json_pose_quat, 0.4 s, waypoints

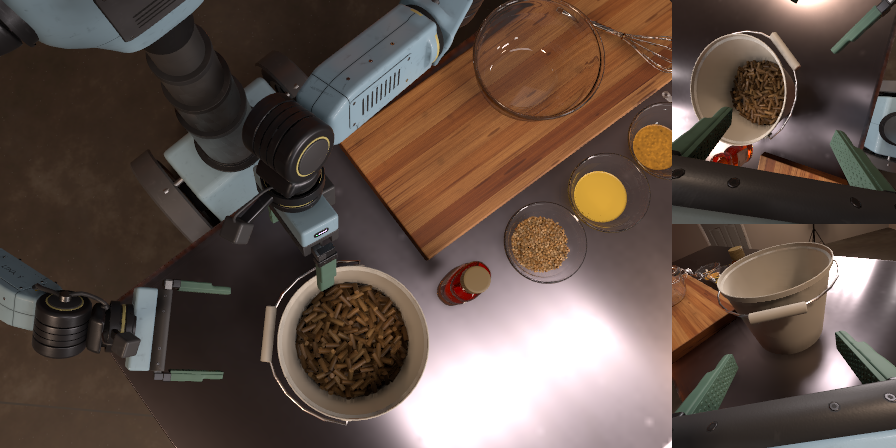R 459 -236 151, 63 66 -41, 72 -69 0, 110. L 457 -66 274, 31 -26 -91, -94 8 -34, 110. Camera 564 -85 1047, -13 9 -99, 65 76 -1
{"right": {"position": [0.459, -0.236, 0.151], "rotation": [0.213, -0.773, -0.328, -0.500], "gripper": 0.110}, "left": {"position": [0.457, -0.066, 0.274], "rotation": [0.029, -0.647, 0.734, -0.205], "gripper": 0.110}}

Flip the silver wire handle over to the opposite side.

{"done": true}
